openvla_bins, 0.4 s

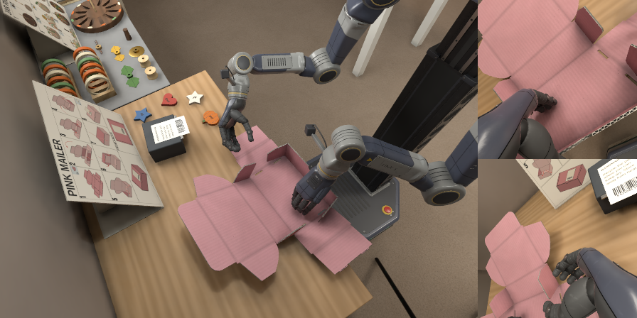R 10 -48 856, 49 86 -16, -78 51 36, 42, tips 15 18 124, 21 75 125, 4 77 125, -12 77 122, -28 79 110. L 213 94 849, 29 33 90, 77 -63 -2, 96, tips 15 8 123, 21 -105 124, 4 -106 126, -12 -107 121, -28 -104 102. Base. Camera 832, -5 -48 -87

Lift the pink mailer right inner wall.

146 100 148 116 72 139 112 128 126 128 128 129 128 127 126 128 128 128 128 128 128 128 128 128 128 128 128 128 255 128 128 128 128 128 128 128 128 128 128 128 128 128 128 128 128 128 128
